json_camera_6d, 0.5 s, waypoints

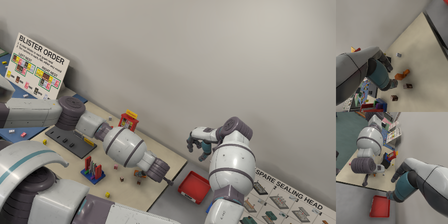R 119 172 1278, -16 73 66, -66 -58 48, 21, tips 21 29 153, 22 87 155, 9 54 93. L -140 278 1507, -60 48 64, -16 71 -69, 21, tips 22 -29 153, 22 -87 155, 9 -54 93. Base. Camera 1274, 17 -74 -66
{"right": {"position": [0.119, 0.172, 1.278], "rotation": [-0.735, 0.358, -0.576, -0.658, -0.580, 0.480], "gripper": 0.021, "thumb": [0.021, 0.029, 0.153], "index": [0.022, 0.087, 0.155], "middle": [0.009, 0.054, 0.093]}, "left": {"position": [-0.140, 0.278, 1.507], "rotation": [0.786, 0.514, 0.343, -0.164, 0.710, -0.685], "gripper": 0.021, "thumb": [0.022, -0.029, 0.153], "index": [0.022, -0.087, 0.155], "middle": [0.009, -0.054, 0.093]}, "base": [0.000, 0.000, 0.000]}

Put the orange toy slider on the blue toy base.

{"right": {"position": [0.119, 0.172, 1.278], "rotation": [-0.735, 0.358, -0.576, -0.658, -0.580, 0.480], "gripper": 0.021, "thumb": [0.021, 0.029, 0.153], "index": [0.022, 0.087, 0.155], "middle": [0.009, 0.054, 0.093]}, "left": {"position": [-0.145, 0.297, 1.523], "rotation": [0.786, 0.513, 0.344, -0.165, 0.710, -0.684], "gripper": 0.012, "thumb": [0.021, -0.036, 0.153], "index": [0.023, -0.078, 0.155], "middle": [0.009, -0.054, 0.093]}, "base": [0.000, 0.000, 0.000]}
